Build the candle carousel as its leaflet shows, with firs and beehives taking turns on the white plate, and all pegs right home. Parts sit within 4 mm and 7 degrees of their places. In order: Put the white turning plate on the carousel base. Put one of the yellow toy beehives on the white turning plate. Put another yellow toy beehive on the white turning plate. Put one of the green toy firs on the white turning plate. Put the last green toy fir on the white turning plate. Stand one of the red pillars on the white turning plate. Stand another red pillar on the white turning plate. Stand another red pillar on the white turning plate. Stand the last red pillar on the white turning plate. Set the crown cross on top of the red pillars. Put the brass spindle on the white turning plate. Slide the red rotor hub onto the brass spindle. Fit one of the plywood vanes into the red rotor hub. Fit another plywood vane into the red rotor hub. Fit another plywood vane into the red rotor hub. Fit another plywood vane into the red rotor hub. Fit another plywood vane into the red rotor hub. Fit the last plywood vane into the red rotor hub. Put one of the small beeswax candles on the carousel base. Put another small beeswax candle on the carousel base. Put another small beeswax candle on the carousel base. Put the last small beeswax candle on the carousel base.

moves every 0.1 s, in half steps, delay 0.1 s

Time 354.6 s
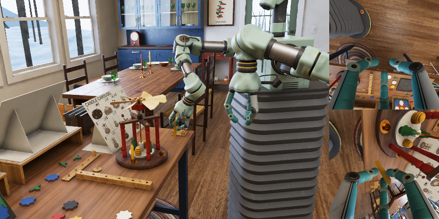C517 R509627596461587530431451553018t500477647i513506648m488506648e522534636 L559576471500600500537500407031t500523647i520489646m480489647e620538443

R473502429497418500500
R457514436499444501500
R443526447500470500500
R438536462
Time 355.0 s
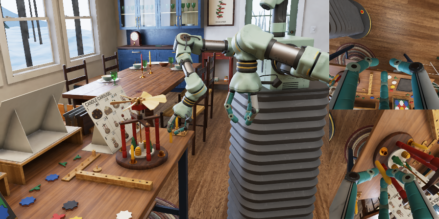C517 R503628583452587510415451520018t500477647i513506648m488506648e523532632 L559576471500600500537500407031t500523647i520489646m480489647e620538443

R444536482
R456532495
R470522504
R486510505499500501500
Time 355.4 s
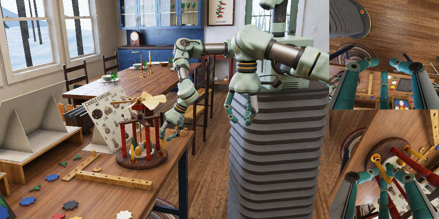C517 R494634579452587509414451517018t500477647i513506648m488506648e523538629 L558576471500600500537500407031t500523647i520489646m480489647e620538443

hold
hold
R501498501
hold
hold
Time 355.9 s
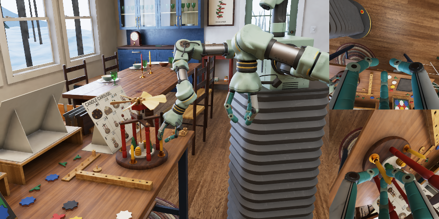C517 R492635579452587508414451517018t500477647i513506648m488506648e522539630 L559576471500600500537500407031t500523647i520489646m480489647e620538443

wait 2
R501500504
R500504506
R500510506
R500512506
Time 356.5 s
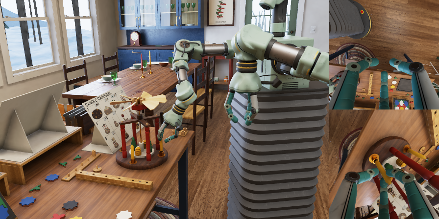C517 R492635579452587508414451517018t500477647i513506648m488506648e522540630 L559576471500600500537500407031t500523647i520489646m480489647e620538443

R501510504
R503506503
R501504501
R501504501
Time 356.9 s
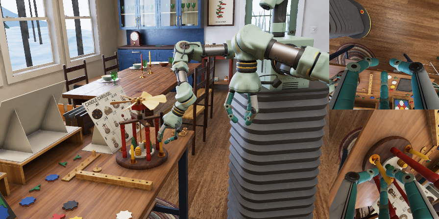C517 R492637580452587508414451517018t500477647i513506648m488506648e522541630 L559576471500600500537500407031t500523647i520489646m480489647e620538443

R501506501
R504508501
R504508501
R503508503
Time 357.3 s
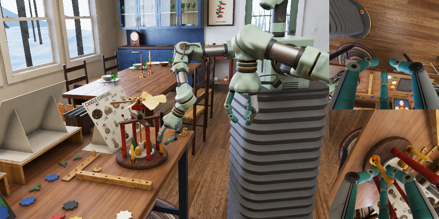C517 R492639579452587508414451517018t500477647i513506648m488506648e522543629 L559576471500600500536500407031t500523647i520489646m480489647e620538443

R503510503
R503510503
R503510503
R501508501
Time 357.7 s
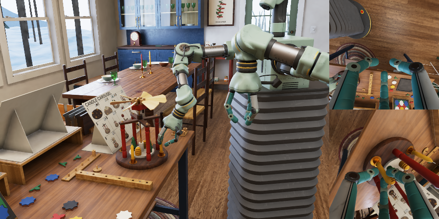C517 R492641579452587508414451517018t500477647i513506648m488506648e523544629 L559576471500600500537500407031t500523647i520489646m480489647e620538443

R501506501
hold
hold
Ri493499497m507499497
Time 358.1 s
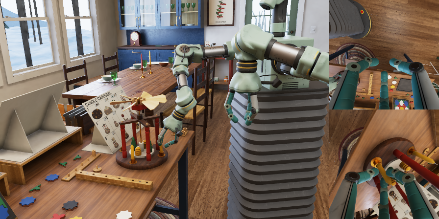C517 R492642579452587508415451517018t500477647i513506648m488507648e523545629 L559576471500600500537500407031t500523647i520489646m480489647e620538443

Ri497500499m503500499
Rt500499500i501500500m499500500
R503498503t500497500i502501500m498501500
R508490503t500496500i503502500m497502500
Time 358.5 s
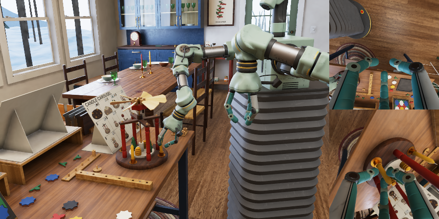C517 R492642579452587508415451517019t500477647i513507648m487507648e523545629 L559576471500600500537500407031t500523647i520489646m480489647e620538443

R513478502t500495500i504502500m497502500
R520464500t500498500i507505499m493504499
R526454495t500502500i505504499m495503499
R527448479t500505500
